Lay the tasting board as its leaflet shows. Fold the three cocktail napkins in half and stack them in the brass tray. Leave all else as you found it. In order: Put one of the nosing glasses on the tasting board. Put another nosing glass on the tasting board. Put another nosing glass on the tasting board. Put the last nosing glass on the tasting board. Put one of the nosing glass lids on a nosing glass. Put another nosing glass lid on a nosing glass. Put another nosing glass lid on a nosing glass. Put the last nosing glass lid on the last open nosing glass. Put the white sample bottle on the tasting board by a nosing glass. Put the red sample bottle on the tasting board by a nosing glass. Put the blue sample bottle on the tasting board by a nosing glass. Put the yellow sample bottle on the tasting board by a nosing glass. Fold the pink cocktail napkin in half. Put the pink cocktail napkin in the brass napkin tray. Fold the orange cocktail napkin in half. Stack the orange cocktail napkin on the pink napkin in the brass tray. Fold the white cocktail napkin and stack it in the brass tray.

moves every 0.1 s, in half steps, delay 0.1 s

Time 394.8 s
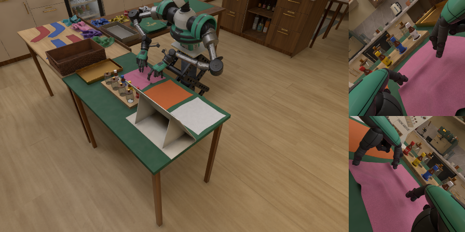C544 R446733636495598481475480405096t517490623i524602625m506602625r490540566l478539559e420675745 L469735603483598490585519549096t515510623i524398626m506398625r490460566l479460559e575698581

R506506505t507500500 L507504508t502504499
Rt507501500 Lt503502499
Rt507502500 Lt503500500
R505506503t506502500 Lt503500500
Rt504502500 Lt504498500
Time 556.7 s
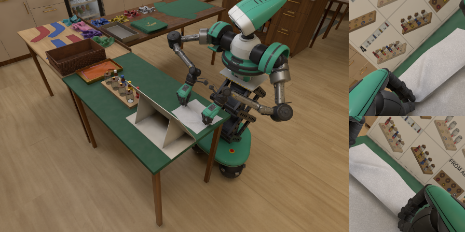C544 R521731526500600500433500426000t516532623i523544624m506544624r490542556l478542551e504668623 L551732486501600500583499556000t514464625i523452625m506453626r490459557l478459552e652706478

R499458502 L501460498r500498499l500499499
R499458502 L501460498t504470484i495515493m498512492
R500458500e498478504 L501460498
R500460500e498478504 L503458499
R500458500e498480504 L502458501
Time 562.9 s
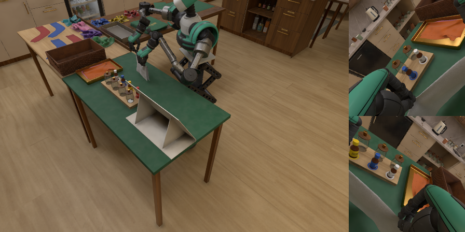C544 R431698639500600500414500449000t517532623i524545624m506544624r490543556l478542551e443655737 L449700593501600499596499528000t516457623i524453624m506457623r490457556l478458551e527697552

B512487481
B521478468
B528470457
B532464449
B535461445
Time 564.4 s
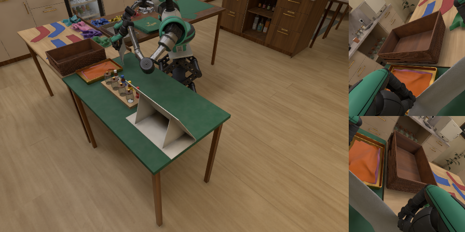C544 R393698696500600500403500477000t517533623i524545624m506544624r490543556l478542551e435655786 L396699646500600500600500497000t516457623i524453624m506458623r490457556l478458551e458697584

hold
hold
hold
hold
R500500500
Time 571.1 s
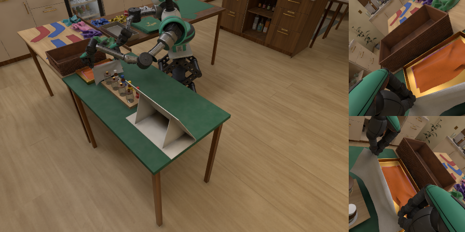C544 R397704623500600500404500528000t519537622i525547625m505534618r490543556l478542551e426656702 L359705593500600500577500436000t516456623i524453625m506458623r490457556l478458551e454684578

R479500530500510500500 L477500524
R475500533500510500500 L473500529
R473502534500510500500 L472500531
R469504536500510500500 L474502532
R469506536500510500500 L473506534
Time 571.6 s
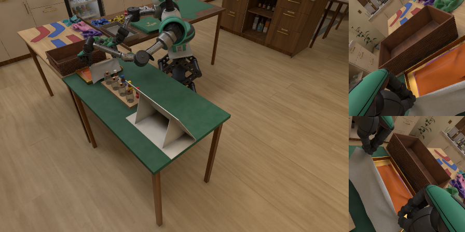C544 R390705631500600499407501536000t519537622i525547625m505534618r490543556l478542551e423657708 L353705600500600499577499436000t516456623i524453625m506458623r490457556l478458551e448683584

R472510535502510501500 L473510534
R472512535502510501500 L473512534
R473514534500510500500e492500521 L474512532502500501500
R471516533500508500500 L472514531
R474520532500506500500 L472520531
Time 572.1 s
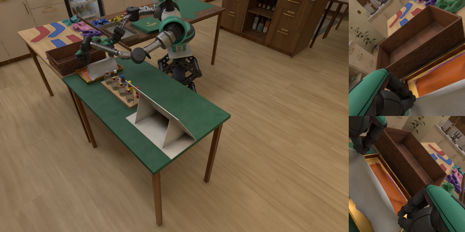C544 R383708640500600500410500543000t519537622i525547625m505534618r490543556l478542551e421658713 L346709608500600500577500436000t516456623i524453625m506458623r490457556l478458551e443681591

R474524532500506500500 L475524530
R477528529500506500500 L477528529
R478530527 L478530527
R482530523500504500500 L480530524
R484528519 L482528520
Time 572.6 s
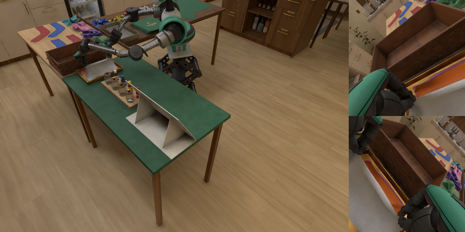C544 R377715647501600500412501547000t519537622i525547625m505534618r490543556l478542551e420661718 L340716615500600500577500436000t516456623i524453625m506458623r490457556l478458551e438680598

R488524516 L486524515
R489520513 L490518511
R494514508 L494512508
R497508505 L497508505
hold
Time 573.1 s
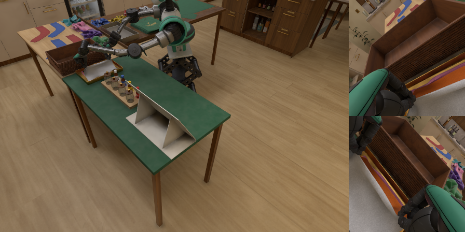C544 R374720650501600500412501548000t519537622i525547625m505534618r490543556l478542551e419664720 L337720618500600500577500436000t516456623i524453625m506458623r490457556l478458551e437680602

L500500500
hold
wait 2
Le499506506
L501498498e497512516
Le496514522
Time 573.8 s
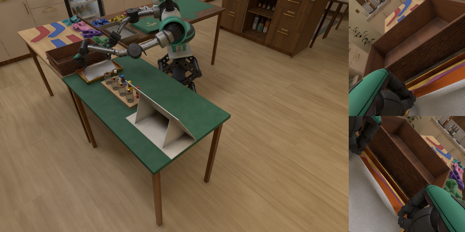C544 R374720650501600500412501548000t519537622i525547625m505534618r490543556l478542551e419664720 L337721618500600500576500436000t516456623i524453625m506458623r490457556l478458551e437681603

L499498497500498500500e495512524
Le495510524
R500500500 L501500498e494510526
Le496508527
R499502502 L498500499
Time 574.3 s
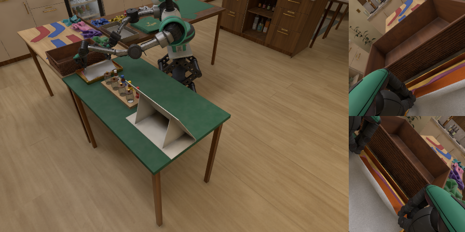C544 R374720650501600500412501548000t519537622i525547625m505534618r490543556l478542551e419664720 L337721618500600500577500436000t516456623i524453625m506458623r490457556l478458551e435684609

R498504504502500501500 L496502503
R494508508 L493508505
R492512512 L490512511
R488518516499502502500 L487516514
R488522516 L485520517
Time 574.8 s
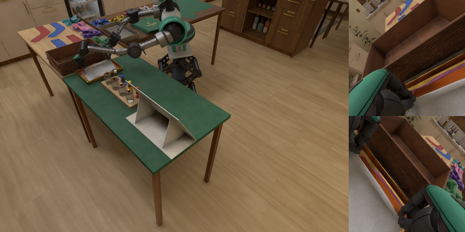C544 R373722652500600501412500548000t519537622i525548625m505535618r490543556l478542551e419665721 L336723619500600500577500436000t516456623i524453625m506458623r490457556l478458551e434681612

R487522518e497504510 L483522516500498500500
R489524519e497502512 L483524516
R490522517 L484522515501498503500
R491520514 L488520512e486446515
R493514510 L493512510e489454513
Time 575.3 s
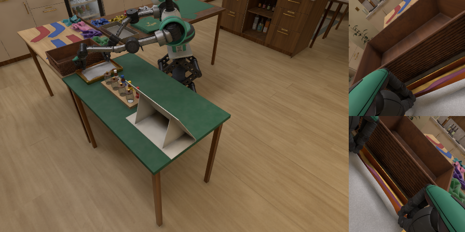C544 R369728656500600500412500548000t519537622i525548625m505535618r490543556l478542551e419666724 L332730623500600500577500437000t516456623i524453625m506458623r490457556l478458551e430672616

R497510507 L499506506e497482507
L501506503e499508502
Le500506500
hold
hold
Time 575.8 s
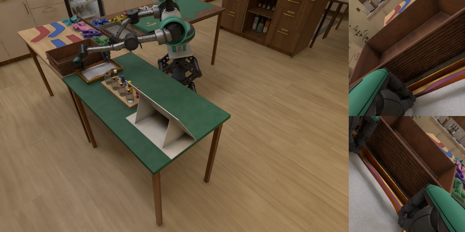C544 R368730657500600500412500548000t519537622i525548625m505535618r490543556l478542551e419667724 L331731624500600500577500437000t516456623i524453625m506458623r490457556l478458551e430670616

hold
Rt500526488
Rt499520491i495489494m500503501r500500502l501499501 Lt502479489i496509496m499505495r500500501l501501501
Rt498506498i500505501m501517506r500497503l501498504 Lt500497497i499498499m501491500r500501504l501502504
Rt496493501i500514500m502524506r500498506l500499505 Lt499513501i500485500m501477504r500502508l500501505
Rt496489502i500516501m502528507r500498508l501498507 Lt499517502i500486499m501482502r500502507l501502507
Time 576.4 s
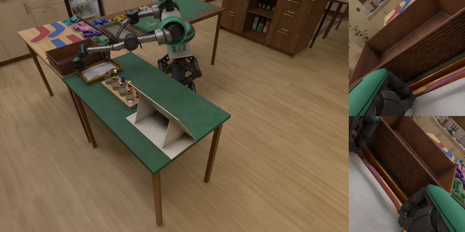C544 R369730657500600500412500548000t519540622i525554626m506545621r490540559l479540554e419667724 L331731624500600500577500437000t516456621i524447625m506453622r490459560l479460554e430670616

Rt495485503i499516500m500526505l500499505 Lt498518503i500488500m501482503l500501505
Rt498493502i499507500m500512502r500500504 Lt499509501i500493500m500492500r500500502
Rt500498500i499501499m500502500l500500501 Li500497501m499496501r500500502
Rt500501500 Lt501500500
hold
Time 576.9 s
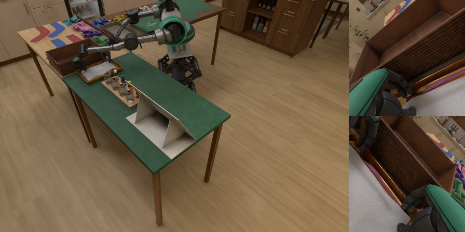C544 R369730657500600500412500548024t515527624i524566625m506567625r490540566l479539559e419667724 L331730624500600500577500437023t515473624i524434625m506434626r490460566l478461559e430670616

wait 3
R500496500 L500494500
R500490500501500498500 L499488502
R500478500501498498500 L497478501500498500500
R502468501 L497470501
R504456502500496500500 L502456501
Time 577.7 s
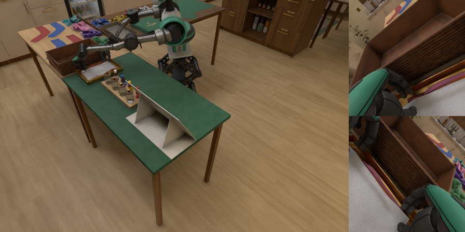C544 R368727657500600501412500548024t515527625i524566625m506566625r490540566l479539559e418665725 L331728625500600500578500437023t516472624i524434626m506434626r490460566l478461559e430670616

R509446500500492500500 L511448501500498500500
R517440493500490500500 L523442493498496499500
R524444487500490500500 L531446486499496497500
R519464489500492500500 L522464486
hold
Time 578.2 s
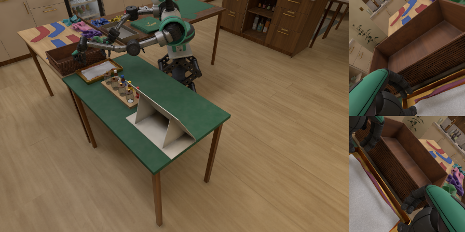C544 R373713655500600501409500541024t515527625i524566625m506566625r490540566l479539559e418660728 L335714623500600500579500439023t516472624i524434626m506434626r490460566l478461559e434682614

hold
L499500502500500500500
R500498500
hold
hold
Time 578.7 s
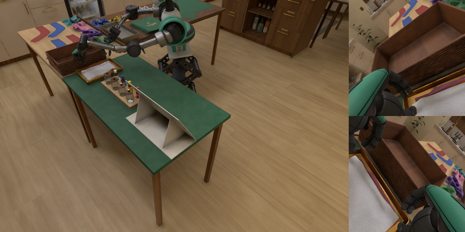C544 R372713655500600501409500541024t515527625i524566625m506566625r490540566l479539559e418660728 L335714623500600500579500439023t516472624i524434626m506434626r490460566l478461559e434682614

hold
R514480494500492500500t500494500i500506500m500506500 L517478493500498500500t499505501i500494500m500495500
R529460490500484500500t500489500i500511500m500511500e498474513 L536458486500494500500t499511501i500489500m500489500
R538450496500476500500t500484500i500516500m500516500 L548452483500490500500t500516500i500484500m500484500e527544466
R537456507500474500500t500482500i500517500m500517500 L552458489500488500500t500518500i500483500m500482500e528540465
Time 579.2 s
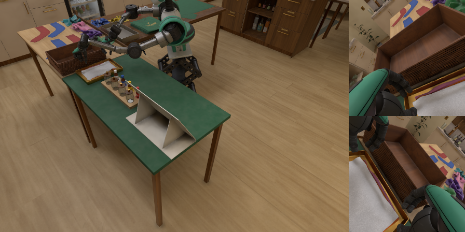C544 R376708654500600501406500534038t515520625i524574625m507574625r490540566l479539559e417656730 L339709621500600500581500441037t515479625i524427626m506427626r490460566l478461559e437688610

R533464514498472499500t500482500i500518500m500518500 L554466495501486498500t500518499i500482499m500482499e529540472
R528468520500472500500t500482500i500517500m500518500 L555472500501482498500t500518500i500483500m500482500
R527476531500474500500t501482498i500516499m500518500 L560478504501480498500t500518499i500486500m500482500
R529480541500476500500t501487498i500511499m500513500 L564482511501478498500t500514498i500491500m500487500
R529486550500478500500i500507499 L567486517501478498500i500493498
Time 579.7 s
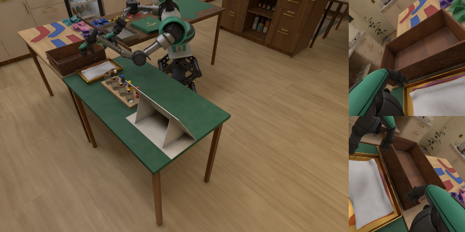C544 R384700659500600500401500511094t515493624i524601625m507602626r490540566l479539559e417653744 L353701621499600500589501454093t515508624i524400626m506398626r490460566l478461559e445699606

R527490555501480498500 L567490521499478497500
R524492556501482498500 L567494526499480497500
R522494555498484499500 L567496528499480497500i500498500
R523496553500486500500e522496570 L567496528501480498500
R523496553501488498500e524494565 L565496527501480498500
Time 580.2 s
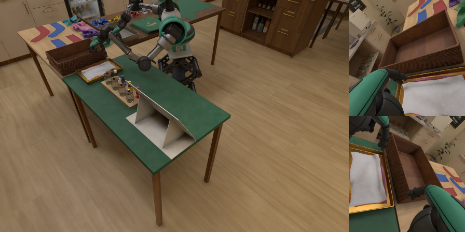C544 R390698673500600500400500494096t515488623i524606624m507606625r490540566l479539559e421653762 L369699626500600500596500471096t515512623i524394624m506394626r490460566l478461559e453709607

R521494552501490498500 L565496527501482498500
R520494552500490500500 L566496529500484500500e525520499
R517498553500492500500 L565498531500484500500e524516487
R515498552501492498500 L564498533499484497500e522514491
R514498549501494498500 L562500532499484497500
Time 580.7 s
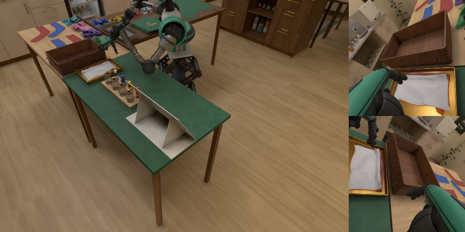C544 R396697688500600500401500485096t515488623i524606624m507606625r490540566l479539559e429653777 L387698635500600500599500487096t515512623i524394624m506394626r490460566l478461559e460714606

R514498549500496500500 L561498534501486498500e515512505
R513498546500498500500 L557498534501488498500e509498471
R511498541500498500500 L551498531501488498500e502476436
R508498530 L543500525500490500500e499464428
R507500523 L535502519501494498500e496466443
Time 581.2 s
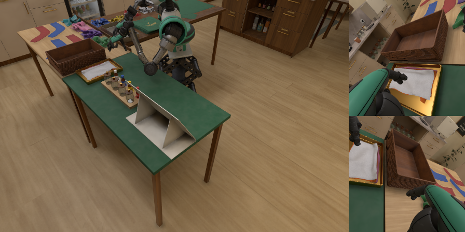C544 R399697698500600500402500482096t515488623i524606624m507606625r490540566l479539559e437654788 L400698642500600500600500498096t515512623i524394624m506394625r490460566l478461559e462712597

R503500517 L523500513501496498500e497476465
R501500512 L514500509e496484480
Le498492490
R502500501
hold
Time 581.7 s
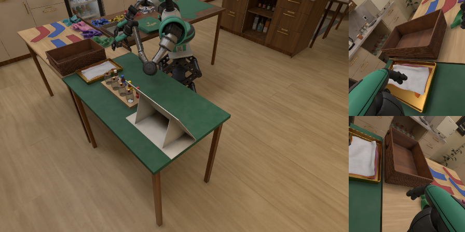C544 R399697701500600500402500482096t515488623i524606624m507606625r490540566l479539559e439654790 L404698645500600500600500501096t515512623i524394624m506394625r490460566l478461559e462708592

hold
hold
hold
hold
hold
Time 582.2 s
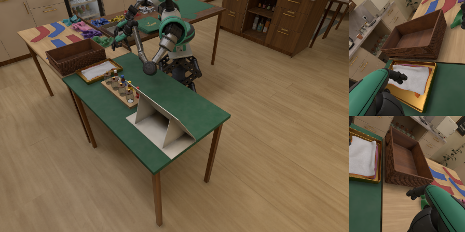C544 R399697701500600500402500482096t515488623i524606624m507606625r490540566l479539559e439654790 L404698645500600500600500501096t515512623i524394624m506394625r490460566l478461559e462708592

hold
hold
hold
hold
hold
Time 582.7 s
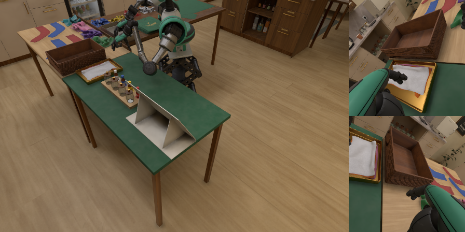C544 R399697701500600500402500482096t515488623i524606624m507606625r490540566l479539559e439654790 L404698645500600500600500501096t515512623i524394624m506394625r490460566l478461559e462708592

done
